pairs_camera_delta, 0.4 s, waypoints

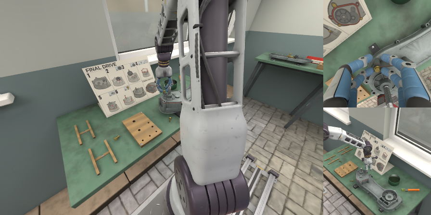R 14 -122 708, 2 73 68, 99 -10 8, 18, tips 18 -17 147, 18 17 146, -18 17 146, -18 -17 147. Base. Head -39 40. Camera 490, 0 -77 -64

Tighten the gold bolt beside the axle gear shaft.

position x=-12 y=+5 z=-6 rotation rx=-1.5 ry=-41.1 rz=-31.1 grip=-1 thumb thumb_x=+0 thumb_y=+1 thumb_z=+0 index index_x=+0 index_y=+0 index_z=+0 middle middle_x=+0 middle_y=+0 middle_z=+0 ring ring_x=+0 ring_y=+0 ring_z=+0 | base forward=+0 left=+1 turn_left=+0.0 | head pan=+0.4 tilt=+0.0
